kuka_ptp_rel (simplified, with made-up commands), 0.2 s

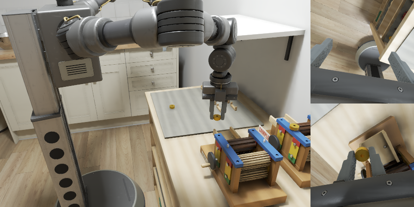R joints 111 57 -121 103 -75 8 -108, 482 -445 151, 0 0 -100, 88 -47 0, 26. L joints 118 34 -125 97 -69 21 149, 551 310 220, 0 0 -100, 0 -100 0, 110. Torso joints 742. Base. Camera 68 -1049 575, 27 85 -46, 95 -32 -5

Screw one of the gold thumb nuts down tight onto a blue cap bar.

R: PTP_REL {A1 1.81, A2 1.22, A3 -1.48, A4 -9.61, A5 -1.99, A6 2.80, A7 -10.27}
R: GRIP(0.6)
L: PTP_REL {A1 -0.02, A2 -0.05, A3 0.01, A4 0.00, A5 0.00, A6 -0.01, A7 0.05}
